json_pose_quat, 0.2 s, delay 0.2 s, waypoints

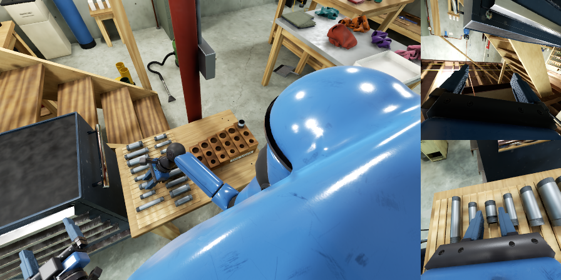R 471 -23 857, 21 67 -71, 96 -29 0, 34. L 398 245 1079, 99 9 -5, -9 100 0, 94. Base. Head -42 56. Camera 83 -47 1611, 41 -37 -83, -67 -75 0
{"right": {"position": [0.471, -0.023, 0.857], "rotation": [0.226, -0.743, -0.550, -0.308], "gripper": 0.034}, "left": {"position": [0.398, 0.245, 1.079], "rotation": [0.688, -0.031, 0.725, 0.031], "gripper": 0.094}, "base": [0.000, 0.000, 0.000], "head": [-0.730, 0.986]}

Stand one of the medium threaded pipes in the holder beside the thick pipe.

{"right": {"position": [0.471, -0.023, 0.851], "rotation": [0.224, -0.743, -0.550, -0.307]}, "left": {"position": [0.397, 0.244, 1.078], "rotation": [0.687, -0.033, 0.726, 0.029]}, "base": [0.000, -0.001, 0.000]}
